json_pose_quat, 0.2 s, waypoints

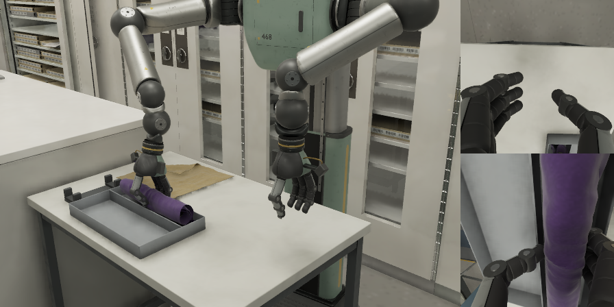R 562 -191 48, 27 -4 -96, -95 14 -27, 33, tips 0 3 136, 23 54 146, 0 54 146, -23 54 146. L 505 246 133, 1 0 -100, 98 -20 0, 40, tips 0 30 145, 23 -28 146, 0 -28 147, -23 -28 146. Base. Camera 1450 782 662, -75 -56 -34, -59 80 -2
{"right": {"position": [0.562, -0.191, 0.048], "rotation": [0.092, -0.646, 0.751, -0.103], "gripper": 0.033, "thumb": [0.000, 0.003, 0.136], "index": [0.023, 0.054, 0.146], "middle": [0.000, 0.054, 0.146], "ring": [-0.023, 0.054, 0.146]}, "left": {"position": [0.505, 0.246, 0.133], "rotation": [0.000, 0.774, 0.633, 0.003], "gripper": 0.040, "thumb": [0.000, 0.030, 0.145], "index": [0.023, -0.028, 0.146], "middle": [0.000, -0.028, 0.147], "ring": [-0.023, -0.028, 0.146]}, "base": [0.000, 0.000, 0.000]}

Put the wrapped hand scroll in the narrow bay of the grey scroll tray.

{"right": {"position": [0.562, -0.190, 0.048], "rotation": [0.092, -0.646, 0.751, -0.102], "gripper": 0.019, "thumb": [0.000, 0.013, 0.132], "index": [0.023, 0.058, 0.147], "middle": [0.000, 0.058, 0.147], "ring": [-0.023, 0.058, 0.147]}, "left": {"rotation": [0.001, 0.774, 0.633, 0.003], "ring": [-0.023, -0.028, 0.147]}}
